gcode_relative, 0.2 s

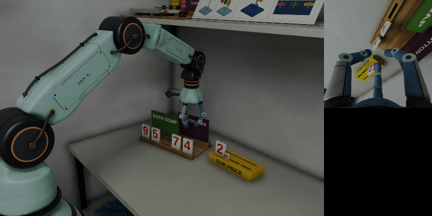R 625 -106 1003, 0 0 -100, 99 -10 0, 35, tips 0 -26 146, 22 13 146, -22 13 146. Base. Camera -326 -605 1451, 78 52 -34, 55 -83 0

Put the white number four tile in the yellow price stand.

G91 G1 X-0.5 Y0.6 Z0.0 A0.0 B0.0 C0.0 S35.4
